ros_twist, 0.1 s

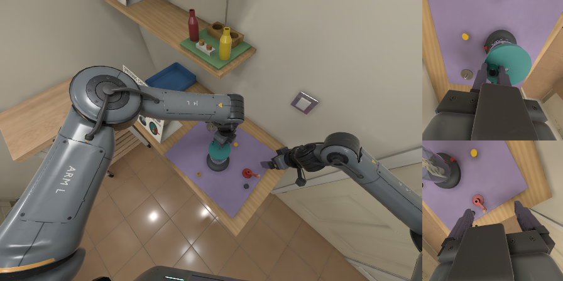R 455 -246 1065, 26 17 -95, 56 -83 0, 94. L 509 -14 1071, 1 0 -100, -82 57 -1, 26. Base. Camera 221 8 1684, 43 6 -90, 13 -99 0

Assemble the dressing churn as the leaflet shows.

right_twist: {linear: {x: 0.000, y: 0.000, z: 0.000}, angular: {x: 0.00, y: 0.00, z: 0.00}}
right_gripper: {position: 0.094}
left_twist: {linear: {x: 0.000, y: 0.000, z: -0.049}, angular: {x: 0.00, y: 0.00, z: 0.00}}
left_gripper: {position: 0.000}
cmd_vel: {linear: {x: 0.000, y: 0.000}, angular: {z: 0.00}}
